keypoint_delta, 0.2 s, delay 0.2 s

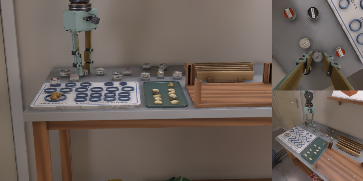R -222 439 1760, 0 100 0, -63 0 -78, 38. Camera 472, 0 29 96, 100 1 0

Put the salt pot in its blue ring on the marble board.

R500490500497501497503501504
